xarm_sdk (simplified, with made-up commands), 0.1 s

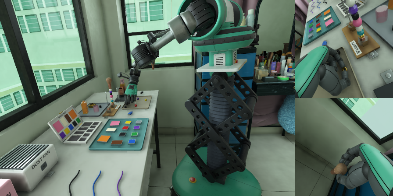R 577 -223 207, 0 -2 -100, 50 -86 2, 26, tips 15 25 124, 23 66 125, 7 66 125, -10 43 56, -22 42 51. L 493 221 2, 15 9 -98, 49 -87 -1, 1, tips 18 -34 106, 19 -57 108, 6 -43 68, -9 -40 60, -21 -39 54. Base. Camera -242 971 414, 57 -75 -34, -81 -58 -8
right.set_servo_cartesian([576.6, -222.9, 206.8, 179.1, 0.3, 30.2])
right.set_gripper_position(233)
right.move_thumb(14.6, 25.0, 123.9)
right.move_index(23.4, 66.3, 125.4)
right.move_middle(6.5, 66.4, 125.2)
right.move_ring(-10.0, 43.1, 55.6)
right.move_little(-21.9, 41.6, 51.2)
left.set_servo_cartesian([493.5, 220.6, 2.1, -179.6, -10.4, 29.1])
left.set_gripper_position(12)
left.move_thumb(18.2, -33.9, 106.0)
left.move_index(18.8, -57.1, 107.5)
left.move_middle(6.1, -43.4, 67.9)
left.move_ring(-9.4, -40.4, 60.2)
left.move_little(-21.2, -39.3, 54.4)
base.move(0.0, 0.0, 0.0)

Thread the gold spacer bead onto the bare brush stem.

right.set_servo_cartesian([576.5, -222.7, 206.7, 179.1, 0.3, 30.2])
right.set_gripper_position(104)
right.move_thumb(15.8, 35.9, 121.7)
right.move_index(22.6, 60.9, 124.2)
right.move_middle(6.4, 60.8, 123.2)
right.move_ring(-10.2, 43.4, 55.4)
right.move_little(-21.5, 41.6, 51.2)
left.set_servo_cartesian([489.4, 227.6, 30.5, -179.6, -10.4, 24.1])
left.set_gripper_position(0)
left.move_thumb(18.0, -36.2, 104.9)
left.move_index(19.0, -53.9, 105.9)
left.move_middle(6.1, -43.4, 65.3)
left.move_ring(-10.0, -40.9, 58.4)
left.move_little(-21.0, -39.7, 53.4)
